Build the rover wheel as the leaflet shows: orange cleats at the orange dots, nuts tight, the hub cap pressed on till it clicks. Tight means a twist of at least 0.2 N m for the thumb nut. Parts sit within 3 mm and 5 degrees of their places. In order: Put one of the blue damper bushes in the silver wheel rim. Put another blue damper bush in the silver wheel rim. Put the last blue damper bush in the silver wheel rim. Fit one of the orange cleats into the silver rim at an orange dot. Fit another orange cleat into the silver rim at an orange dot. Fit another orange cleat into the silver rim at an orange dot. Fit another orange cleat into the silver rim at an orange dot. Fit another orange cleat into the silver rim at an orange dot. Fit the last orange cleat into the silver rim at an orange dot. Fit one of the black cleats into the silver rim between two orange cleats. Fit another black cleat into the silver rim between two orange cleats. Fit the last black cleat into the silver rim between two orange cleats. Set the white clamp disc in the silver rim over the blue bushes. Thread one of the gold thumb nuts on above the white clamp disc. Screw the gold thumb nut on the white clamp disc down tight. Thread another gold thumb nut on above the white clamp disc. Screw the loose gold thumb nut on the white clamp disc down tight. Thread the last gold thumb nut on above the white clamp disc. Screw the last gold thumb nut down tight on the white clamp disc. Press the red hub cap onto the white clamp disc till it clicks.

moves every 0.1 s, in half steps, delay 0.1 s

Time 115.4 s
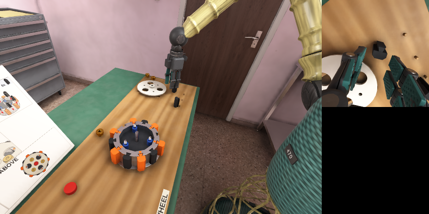C537 R524597437500600499543499410044e615460442

hold
hold
R501500498500498500460
R501500498500498500460
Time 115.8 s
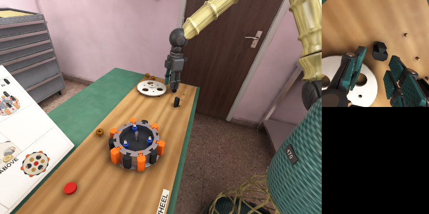C537 R524598437500600500543500410038e614461442

R500500500500500500462
hold
hold
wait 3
R499478494502496501500
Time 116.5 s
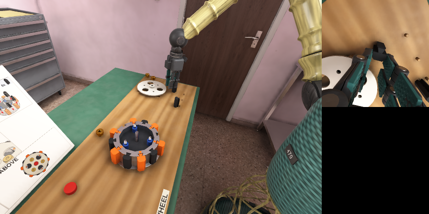C537 R524598437500600499543500410022e614461443

R498456485502486501500
R498444458500456500500
R495446433498426499500
R489456415500412500500
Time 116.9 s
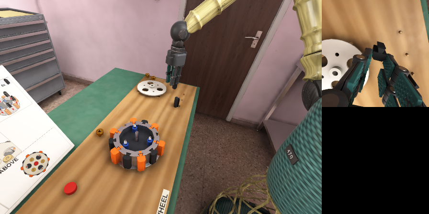C537 R523587428500600500570500428022e620459444

R488466403500406500500
R489472394498404499500
R488476391498404499500
R489482389498406499500
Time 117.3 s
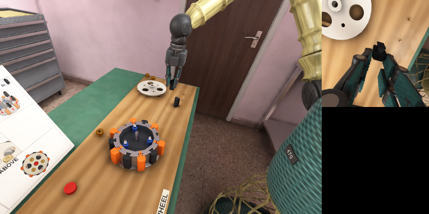C537 R521581409500600501599500484022e618462445

R489486387497406501500
R488490384497404501500
R489494387497404501500
R488498388497404501500
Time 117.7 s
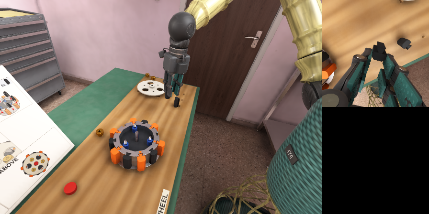C537 R518579384500600501584499554022e608465445

R489500389498404499500
R488502391498406499500
R488504395496406500500
R489510408496410500500
